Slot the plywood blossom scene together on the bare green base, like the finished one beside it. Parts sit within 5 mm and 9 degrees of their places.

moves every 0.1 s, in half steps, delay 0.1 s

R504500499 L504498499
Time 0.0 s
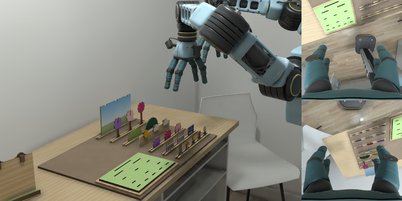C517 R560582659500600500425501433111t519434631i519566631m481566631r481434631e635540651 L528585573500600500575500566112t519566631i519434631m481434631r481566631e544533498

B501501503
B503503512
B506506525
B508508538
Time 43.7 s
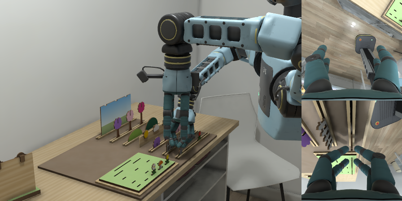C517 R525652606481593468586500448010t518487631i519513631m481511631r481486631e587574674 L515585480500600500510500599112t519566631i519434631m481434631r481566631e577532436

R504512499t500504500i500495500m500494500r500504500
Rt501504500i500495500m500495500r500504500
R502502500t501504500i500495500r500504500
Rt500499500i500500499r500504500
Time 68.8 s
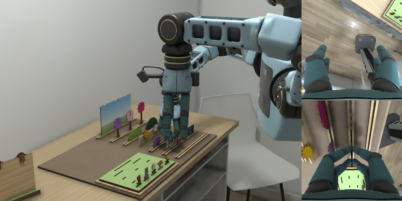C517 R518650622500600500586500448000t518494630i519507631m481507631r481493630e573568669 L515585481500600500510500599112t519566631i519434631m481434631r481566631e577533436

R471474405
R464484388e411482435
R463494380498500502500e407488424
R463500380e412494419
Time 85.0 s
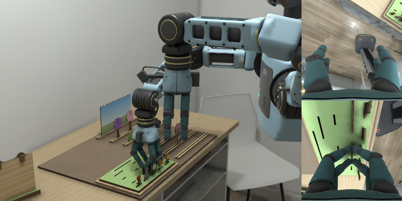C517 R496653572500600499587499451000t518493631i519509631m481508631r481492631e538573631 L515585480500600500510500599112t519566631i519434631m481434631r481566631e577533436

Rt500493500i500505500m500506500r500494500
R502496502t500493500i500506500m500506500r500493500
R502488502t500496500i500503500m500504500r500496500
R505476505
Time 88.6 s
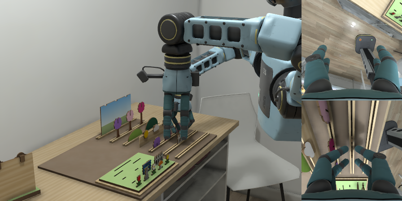C517 R528650639500600500586500449013t518485631i519515631m481515631r481485631e593573675 L515585481500600500510500599112t519566631i519434631m481434631r481566631e577533436

R502526498
R502532500t500504500i500495500
R502528500t500504500i500495500m500495500r500504500
Rt500504500i500495500m500495500
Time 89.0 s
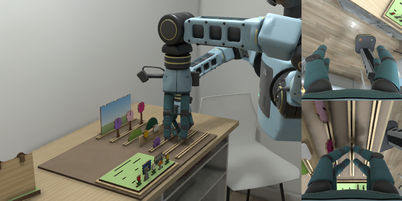C517 R528654639500600500586500449004t518489631i519510631m481511631r481489631e591574675 L515585481500600500510500599112t519566631i519434631m481434631r481566631e577533436

Rt500504500i500495500m500495500r500504500
Rt500499500i500499500m500499500r500499500
Rt500509495i500484492m500485492r500514493
Rt500519489i500470480m500471481r500528482
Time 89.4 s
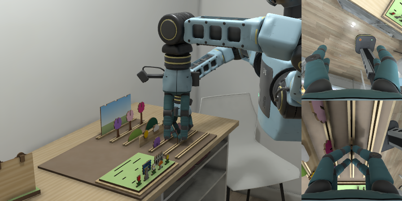C517 R528655639500600500586500449001t518491631i519508632m481508631r481490631e591574675 L515585480500600500510500599112t519566631i519434631m481434631r481566631e577533436

R502500500t500526483i500463470m500464471r500537472
Ri500464472m500465473r500535474
R502498500t500524485
R502486500
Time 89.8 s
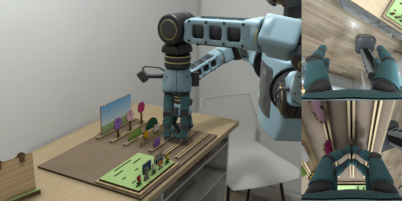C517 R528655639500600500586500449000t518493629i519506630m481506630r481492630e591574675 L515585481500600500510500599112t519566631i519434631m481434631r481566631e577533436

R502472500
R499446496
R496426488
R484420462e477476494
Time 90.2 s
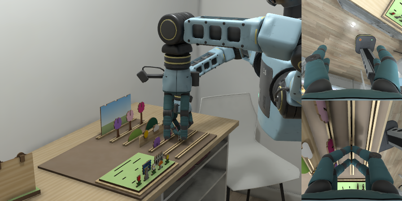C517 R528650639500600500586500449000t518493629i519506630m481506630r481492630e592574675 L515585481500600500510500599112t519566631i519434631m481434631r481566631e577533436

R471424432e441466485
R454442402
R445458381
R439472370
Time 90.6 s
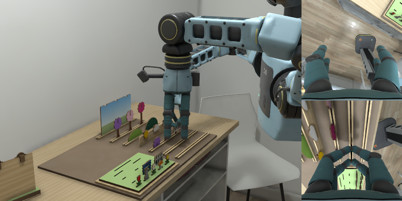C517 R523639629500600500586501449000t518493629i519506630m481506630r481492630e586569674 L515585481500600500510500599112t519566631i519434631m481434631r481566631e577533436

R438482364
R437488362e376472419
R439494362
R437496362
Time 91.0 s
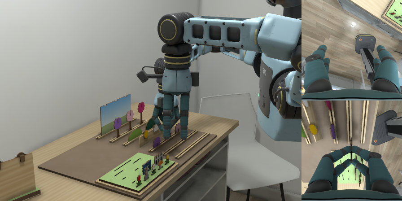C517 R512636608500600501586500449000t518493629i519506630m481506630r481492630e565564665 L515585480500600500510500599112t519566631i519434631m481434631r481566631e577533436

R437500362
R437502362
R438506364
R438510364
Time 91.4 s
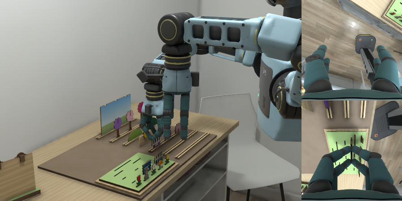C517 R502636587500600501586500449000t518493629i519506630m481506630r481492630e548563648 L515585480500600500510500599112t519566631i519434631m481434631r481566631e577533436

R436514364
R438522366
R441532372496500503500
R451548394
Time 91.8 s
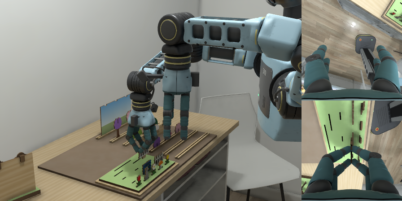C517 R491638566501600501586500449000t518493629i519506630m481506630r481492630e537566628 L515585480500600500510500599112t519566631i519434631m481434631r481566631e577533436

R463560423
R479558455
R491550479
R497532496
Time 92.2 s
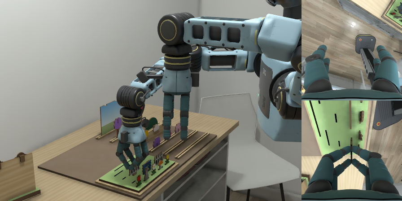C517 R485647553501600500586499449000t518493629i519506630m481506630r481492630e534573611 L515585480500600500510500599112t519566631i519434631m481434631r481566631e578533436

hold
hold
hold
hold
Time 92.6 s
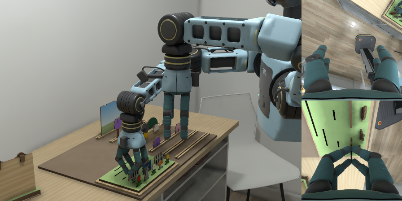C517 R485650553500600499586500449000t518493629i519506630m481506630r481492630e534575610 L515585480500600500510500599112t519566631i519434631m481434631r481566631e577533436

hold
Rt500523486i500464471
hold
R503498504
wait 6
R502504502
R502508502502498500500
R502510500
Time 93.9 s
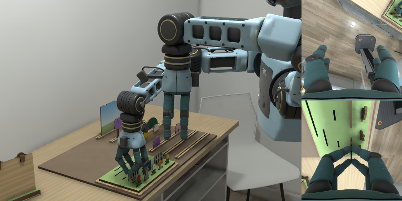C517 R485650553500600499586500449000t518493629i519506630m481506630r481492630e534575610 L515585480500600500510500599112t519566631i519434631m481434631r481566631e577533436

R502510500
hold
R501504504
R501502504
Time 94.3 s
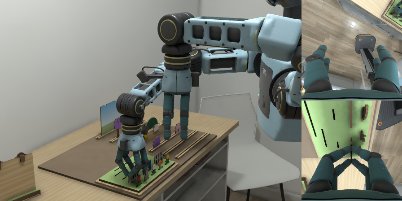C517 R485652553500600500586500449000t518493629i519506630m481506630r481492630e534576609 L515585480500600500510500599112t519566631i519434631m481434631r481566631e577533436

hold
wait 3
R502502502
R502504502
R502508502
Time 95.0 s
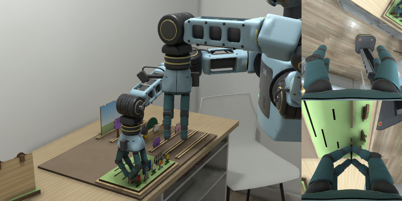C517 R485652553500600500586500449000t518493629i519506630m481506630r481492630e534576609 L515585480500600500510500599112t519566631i519434631m481434631r481566631e577533436

R502510502
R502512502
R502512502
R502510502
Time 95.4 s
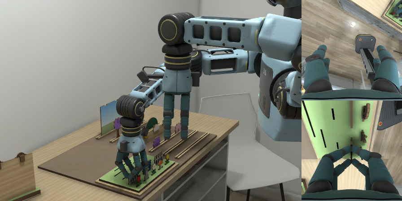C517 R485654553500600500586500449000t518493629i519506630m481506630r481492630e534577608 L515585480500600500510500599112t519566631i519434631m481434631r481566631e577533436

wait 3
Rt500518490i500471479m500472481r500528482
R502500502t500506497i500489495m500490495r500510495
R502498502t500499500i500501500m500501500r500499500
Rt500497500i500503500m500503500r500497500
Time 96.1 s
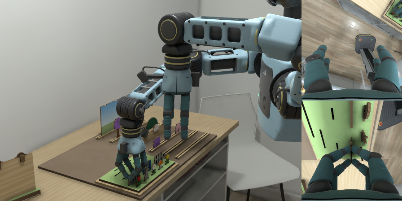C517 R485654553500600500586500449000t518492630i519507630m481506630r481492630e534578608 L515585480500600500510500599112t519566631i519434631m481434631r481566631e577533436

Rt500496500i500504500m500504500r500496500
R502496502
R502488502t500499500i500503500m500503500
R505476503t500498500i500504500m500504500r500498500
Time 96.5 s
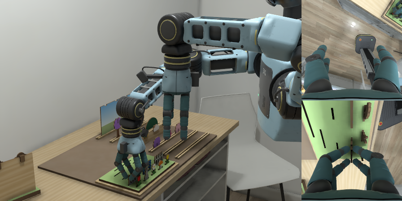C517 R484654553500600500586500449006t518488630i519510631m481510630r481488630e534578608 L515585480500600500510500599112t519566631i519434631m481434631r481566631e577533436

R505458507t500498501r500498501
R507442517t500498501i500503500m500503500r500498501
R513434542t500498501e504454552
R522434571e508448578
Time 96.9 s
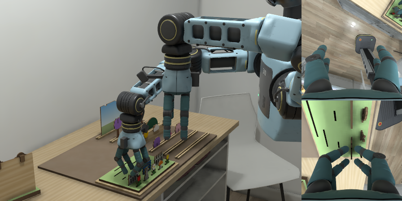C517 R485649554500600500586500449012t518486631i519514631m481514630r481486631e534575610 L515585480500600500510500599112t519566631i519434631m481434631r481566631e577533436

R530444600
R535456616
R538468622r500499500
R535476616500500498500
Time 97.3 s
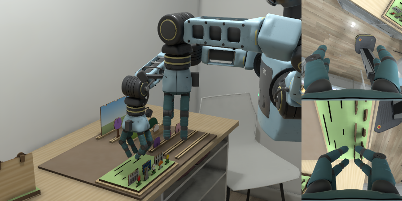C517 R489639569499600500586501449014t518485631i519515631m481515631r481485631e537566629 L515585480500600500510500599112t519566631i519434631m481434631r481566631e577533436

R530482597
R524490573
R515494546
hold
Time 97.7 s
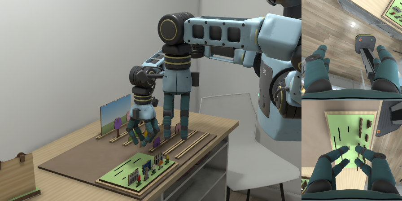C517 R493637582499600500586500449014t518485631i519515631m481515631r481485631e542564639 L515585480500600500510500599112t519566631i519434631m481434631r481566631e577533436

hold
hold
hold
hold
B501497505
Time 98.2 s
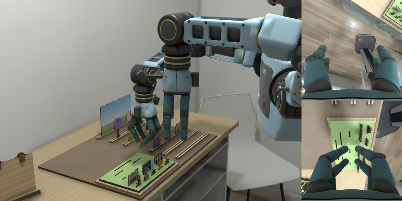C517 R494636585500600500586500449014t518485631i519515631m481515631r481485631e543564641 L515585480500600500510500599112t519566631i519434631m481434631r481566631e577533436

B504490518
B509481537
B513473553
B515470560
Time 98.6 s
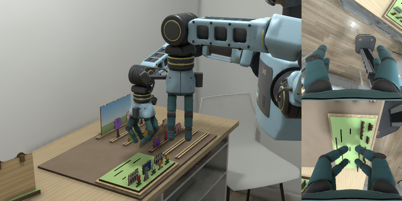C517 R492636582500600500589500454014t518485631i519515631m481515631r481485631e538564642 L518585479500600500506500600112t519566631i519434631m481434631r481566631e582532438

B514471557
B511476546
B507485529
hold
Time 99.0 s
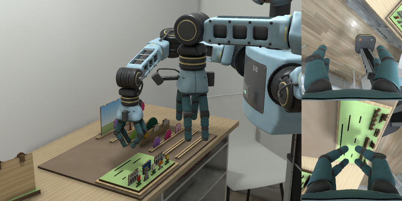C517 R482637576500600500595500468014t518485631i519515631m481515631r481485631e519564640 L524585478500600500490500599112t519566631i519434631m481434631r481566631e595533446

hold
hold
hold
hold
